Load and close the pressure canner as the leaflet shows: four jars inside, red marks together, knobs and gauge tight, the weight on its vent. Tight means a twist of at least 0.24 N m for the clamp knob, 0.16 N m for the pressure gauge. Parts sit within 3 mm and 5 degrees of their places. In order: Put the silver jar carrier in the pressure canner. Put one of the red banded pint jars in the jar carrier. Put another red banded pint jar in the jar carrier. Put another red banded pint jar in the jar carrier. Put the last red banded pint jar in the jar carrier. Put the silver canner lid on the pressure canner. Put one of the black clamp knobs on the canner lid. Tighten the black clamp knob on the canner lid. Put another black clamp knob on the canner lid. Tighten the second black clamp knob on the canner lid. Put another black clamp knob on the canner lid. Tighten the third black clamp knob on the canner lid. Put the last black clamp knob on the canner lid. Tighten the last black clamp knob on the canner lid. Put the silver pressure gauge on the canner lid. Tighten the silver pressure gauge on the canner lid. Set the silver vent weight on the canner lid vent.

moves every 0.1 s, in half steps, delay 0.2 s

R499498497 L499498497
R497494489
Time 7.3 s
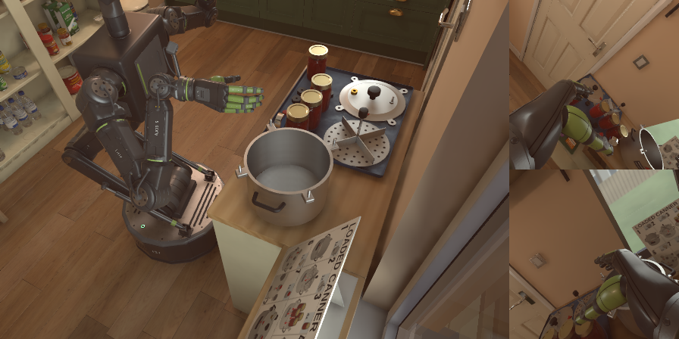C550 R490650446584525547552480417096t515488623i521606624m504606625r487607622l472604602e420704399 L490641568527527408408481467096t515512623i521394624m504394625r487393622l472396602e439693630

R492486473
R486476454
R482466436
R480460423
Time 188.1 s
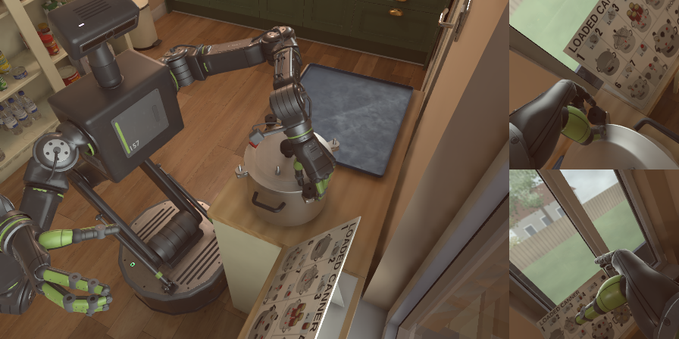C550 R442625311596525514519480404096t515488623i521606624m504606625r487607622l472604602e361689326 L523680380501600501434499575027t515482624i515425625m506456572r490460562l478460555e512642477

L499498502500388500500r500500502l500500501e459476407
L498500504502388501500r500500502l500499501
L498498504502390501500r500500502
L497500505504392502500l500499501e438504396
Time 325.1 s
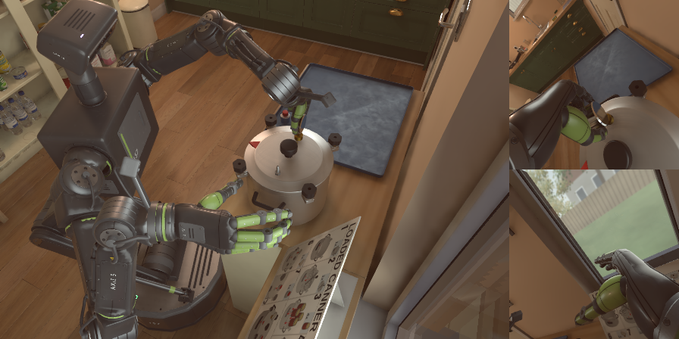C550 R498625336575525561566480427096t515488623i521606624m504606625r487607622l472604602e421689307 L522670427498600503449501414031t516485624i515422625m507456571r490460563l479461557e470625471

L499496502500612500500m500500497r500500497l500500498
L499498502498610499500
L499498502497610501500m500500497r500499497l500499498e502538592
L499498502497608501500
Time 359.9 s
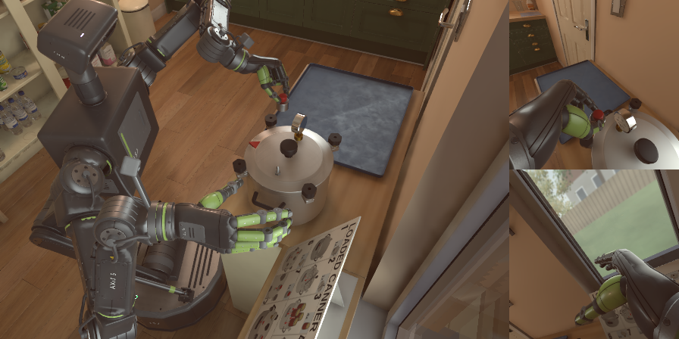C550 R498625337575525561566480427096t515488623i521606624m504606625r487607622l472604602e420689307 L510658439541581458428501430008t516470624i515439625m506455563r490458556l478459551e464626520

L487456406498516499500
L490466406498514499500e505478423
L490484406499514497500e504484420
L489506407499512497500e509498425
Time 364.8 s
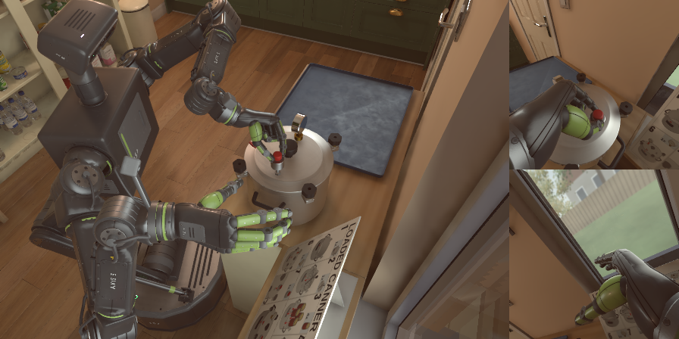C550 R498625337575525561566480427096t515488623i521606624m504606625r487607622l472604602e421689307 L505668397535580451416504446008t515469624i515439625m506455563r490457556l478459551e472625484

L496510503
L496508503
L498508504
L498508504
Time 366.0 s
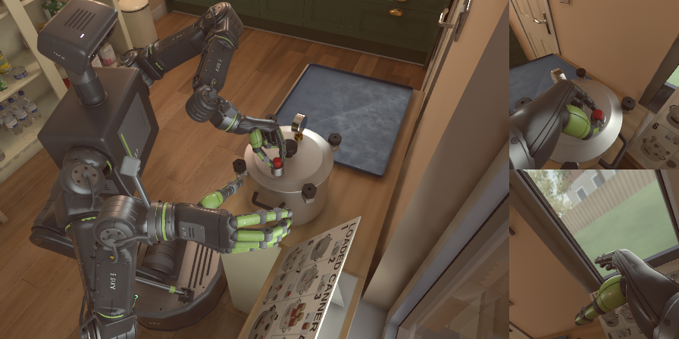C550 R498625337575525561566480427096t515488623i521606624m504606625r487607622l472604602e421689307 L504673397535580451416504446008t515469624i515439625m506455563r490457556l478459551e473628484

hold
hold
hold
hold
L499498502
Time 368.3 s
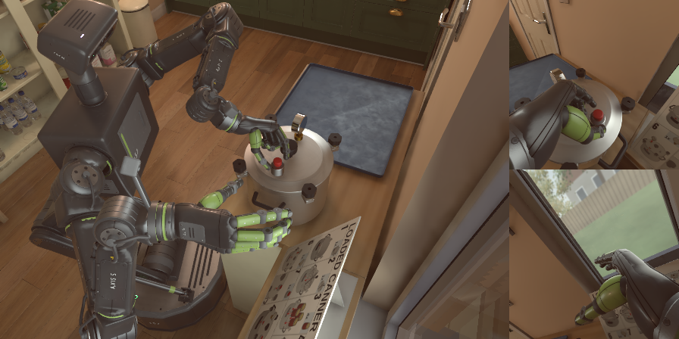C550 R498625337575525561566480427096t515488623i521606624m504606625r487607622l472604602e421689307 L505673397535580451416504446023t515480624i515427626m506457574r490460565l478460559e473628484

L498482504l501501501
L495466504
L483448511
L465432518
L453424524
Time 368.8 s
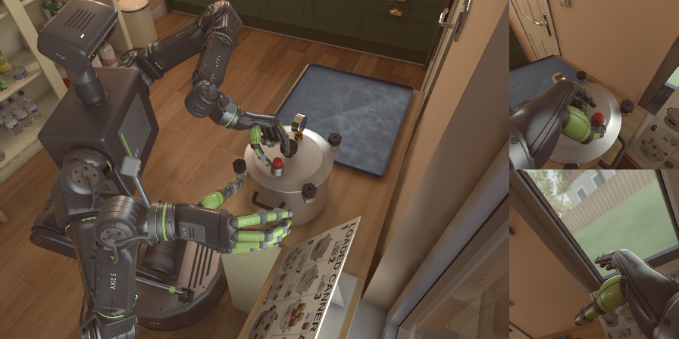C550 R498625337575525561566480427096t515488623i521606624m504606625r487607622l472604602e421689307 L504668398535580451416504446023t515480624i515427626m506457574r490460566l479461560e473627484

L446424528e471456521
L450432525e470458518
L459444521
L472462514
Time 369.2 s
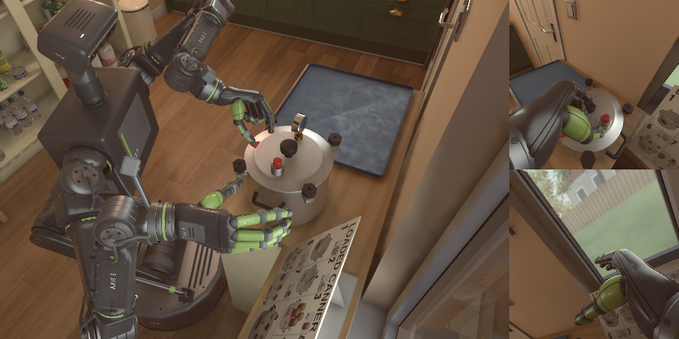C550 R498625337575525561566480427096t515488623i521606624m504606625r487607622l472604602e421689307 L495653403535580451416504446023t515480624i515427626m506457574r490460566l479461560e468619489

L484478509
L493490505
hold
L498498504
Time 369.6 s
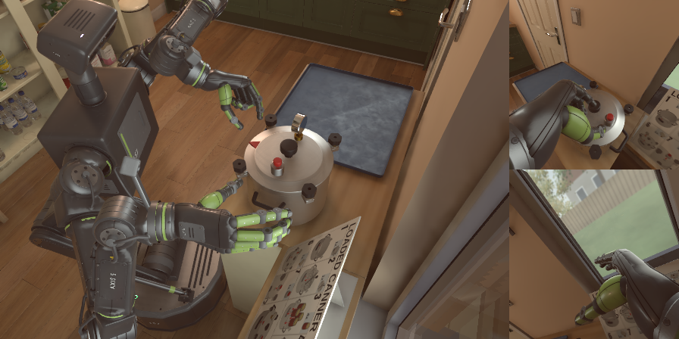C550 R498625337575525561566480427096t515488623i521606624m504606625r487607622l472604602e421689307 L490646405535580451416504446023t515480624i515427626m506457574r490460566l479461560e464614491

hold
hold
hold
hold
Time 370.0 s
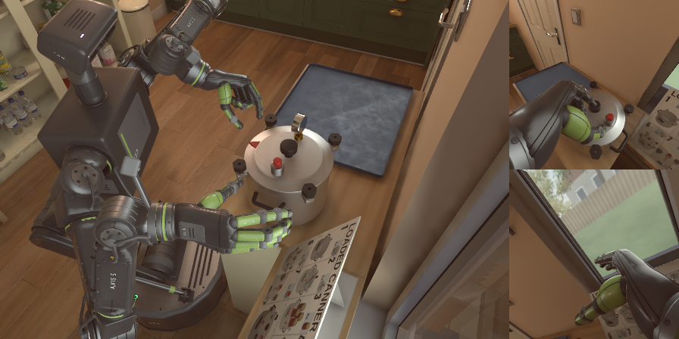C550 R498625337575525561566480427096t515488623i521606624m504606625r487607622l472604602e421689307 L490646405535580451416504446023t515480624i515427626m506457574r490460566l479461560e464614491

hold
hold
hold
hold
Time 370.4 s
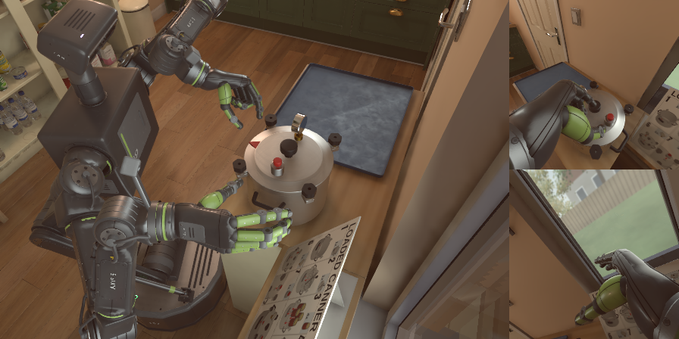C550 R498625337575525561566480427096t515488623i521606624m504606625r487607622l472604602e421689307 L490646405535580451416504446023t515480624i515427626m506457574r490460566l479461560e464614491

done
